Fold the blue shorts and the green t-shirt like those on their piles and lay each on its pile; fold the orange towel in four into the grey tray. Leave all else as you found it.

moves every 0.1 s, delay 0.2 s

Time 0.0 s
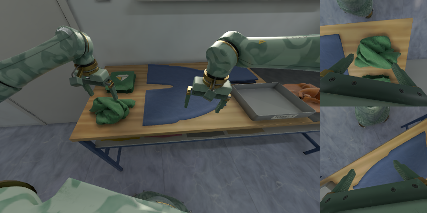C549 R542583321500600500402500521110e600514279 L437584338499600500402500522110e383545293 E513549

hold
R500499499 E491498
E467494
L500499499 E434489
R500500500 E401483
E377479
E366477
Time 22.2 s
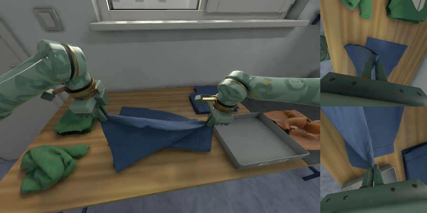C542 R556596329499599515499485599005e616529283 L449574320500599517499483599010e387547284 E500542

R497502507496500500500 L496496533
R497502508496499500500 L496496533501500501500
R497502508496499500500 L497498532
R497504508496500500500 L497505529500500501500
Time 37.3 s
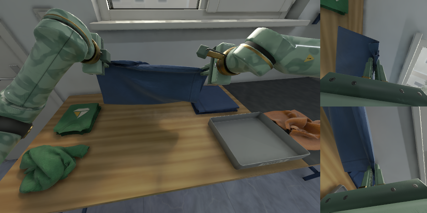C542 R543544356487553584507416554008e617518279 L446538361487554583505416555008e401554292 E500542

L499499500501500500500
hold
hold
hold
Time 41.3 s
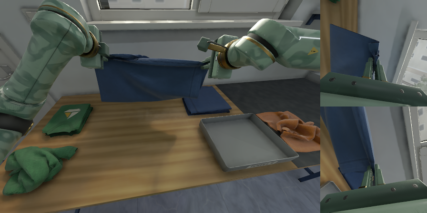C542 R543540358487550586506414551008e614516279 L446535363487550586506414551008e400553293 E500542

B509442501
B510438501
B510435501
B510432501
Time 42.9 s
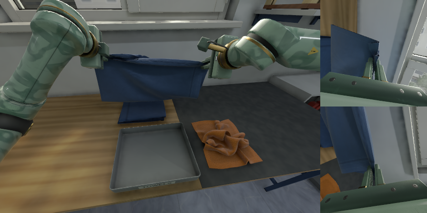C542 R543540358487550586507414551008e613516278 L446535363487550585506414551008e399553293 E500542

B504472500
B503480500
B502487500
B501494500
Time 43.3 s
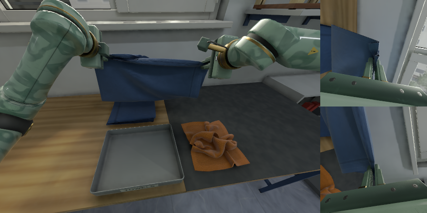C542 R543540358487550586507414551008e614516279 L446535363487550585506414551008e400553293 E500542

hold
hold
hold
hold
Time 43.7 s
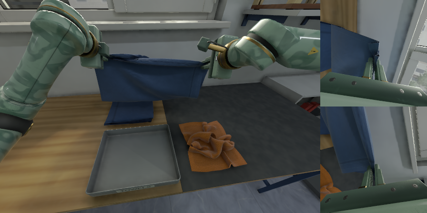C542 R543540358487550586506414551008e616516279 L446535363487550585506414551008e402553293 E500542

R500499499 L500499499500500500500
R500499499 L500499499
hold
hold
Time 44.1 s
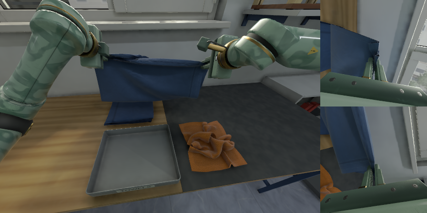C542 R543540358487550586506414551008e616516279 L446534363488550585506414551008e401553293 E500542

hold
hold
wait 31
R500505512501500499500 L499504510501500500500
R500511524 L499510522502499499500
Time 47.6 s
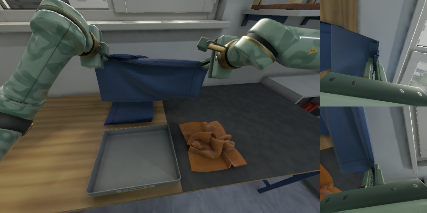C542 R543540358487550586506414551008e616516279 L446535363488551585506415552008e402553293 E500542

R500515531501499499500 L500513528
R500515530502499499500 L500512527502500499500
R500514529502499498500 L500511525502500499500
R500514529 L499511525502499498500
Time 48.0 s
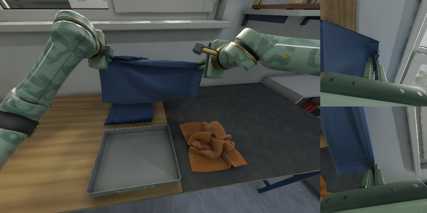C542 R543545368487549586505414550008e613519282 L446539372487550586504414551008e404555293 E500542

R500514530501500499500 L500512526502499498500
R501514530502500499500 L500512527
R500514529502500498500 L500511526503500499500
R500514529502499498500 L500510526
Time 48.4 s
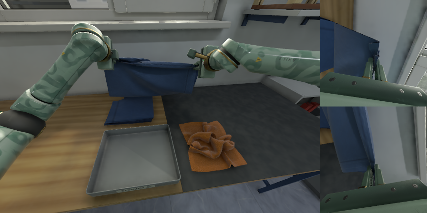C542 R543551380488548587503413549008e608523288 L446545383488549586502413550008e406557295 E500542

R499511529502499498500 L499508526503499498500
R499508529502500499500e482505512 L499505526503499498500
R499506528503500499500 L498503525503499499500
R498505527503499498500 L498503525503499499500
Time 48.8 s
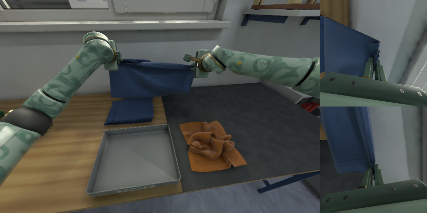C542 R542557393488547588500412547008e602528293 L445549395488547588500412547008e410557296 E500542

R498506528503499498500 L499503525503499498500
R498506529 L499503526503499498500
R498506528503499499500 L498504526503499499500
R499506528503499498500 L499503526503499499500
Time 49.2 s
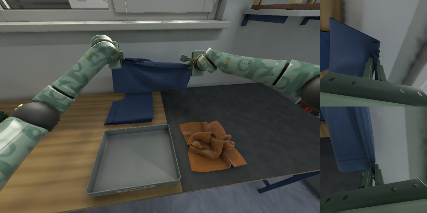C542 R542560405488544589498410544008e594531298 L444551406488544589497410544008e416555299 E500542

R499506528503499498500 L499503525503499498500
R499505526503500499500 L499502523
R499503516502500499500 L499501514502500499500
hold
